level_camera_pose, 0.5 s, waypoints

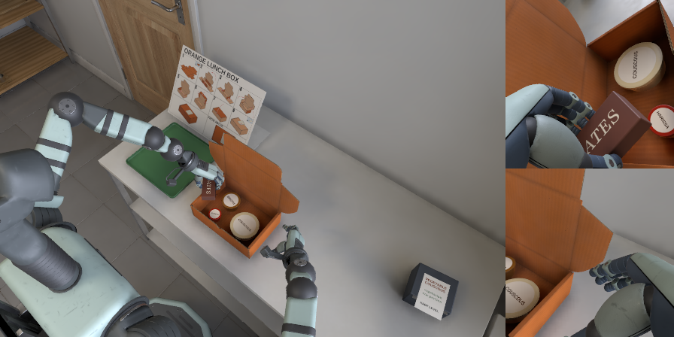R 70 968 423, -48 81 32, 55 0 83, 81, tips 12 -10 103, 18 89 104, 4 90 105, -11 90 102. L -146 1029 646, -1 100 0, -100 -1 3, 40, tips 13 -12 104, 18 -65 105, 3 -65 105, -11 -65 102. Base. Camera 1166, 0 82 57, 100 0 0
R517742356452581532555500583081t500500500i500500500m500500500r500500500 L464757412499600500400499503040t500500500i500500500m500500500r500500500 B500500500

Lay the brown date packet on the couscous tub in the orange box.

R517742356452581532555500584081t500501500m499500500 L492763391499600500401499516025t500489498i500506499m500504499r500501500
